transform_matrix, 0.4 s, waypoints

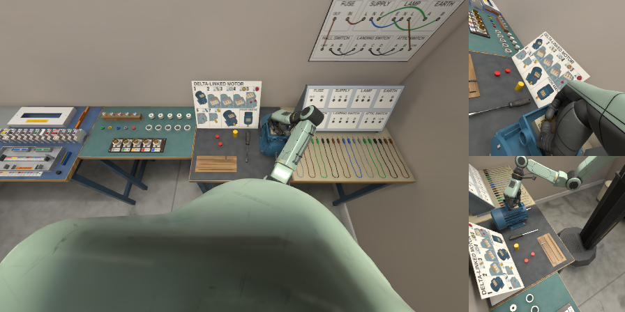R 692 -14 189, 4 4 -100, 63 77 5, 0, tips 23 42 129, 24 68 131, 8 53 86, -14 49 78. Base. Camera 92 20 914, 46 15 -88, 31 -95 0
matrix: -0.774 0.632 0.036 0.692 0.633 0.773 0.041 -0.014 -0.002 0.054 -0.999 0.189; gripper: 0.000; thumb: 0.023 0.042 0.129; index: 0.024 0.068 0.131; middle: 0.008 0.053 0.086; ring: -0.014 0.049 0.078
base: 0.000 0.000 0.000

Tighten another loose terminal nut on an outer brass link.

matrix: -0.774 0.632 0.036 0.692 0.633 0.773 0.041 -0.014 -0.002 0.055 -0.998 0.189; thumb: 0.011 0.044 0.129; index: 0.036 0.067 0.131; ring: -0.014 0.049 0.077
